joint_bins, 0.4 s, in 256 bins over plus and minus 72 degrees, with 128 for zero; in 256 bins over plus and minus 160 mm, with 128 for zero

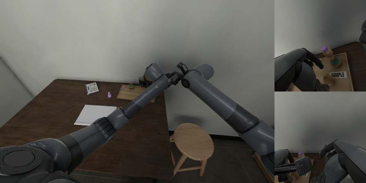R joints 59 31 -49 84 55 -54 69, 699 52 142, -9 62 -78, 100 3 -8, 31, tips 17 13 124, 26 79 125, 6 44 75, -13 40 67. L joints 42 11 -23 78 -7 -97 66, 685 174 73, 0 0 -100, -75 -66 0, 26, tips 17 -17 124, 26 -76 125, 6 -44 75, -13 -40 67. Torso joints 539. Base. Head 21 41. Camera 129 30 552, 70 26 -66, 35 -94 0

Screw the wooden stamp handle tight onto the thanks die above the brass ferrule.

128 128 128 128 128 128 128 85 128 128 128 128 128 128 128 128 128 128 128 128 127 130 124 125 131 133 133 69 128 128 128 128 128 128 128 128 128 128 128 128 129 128 128 128 128 128
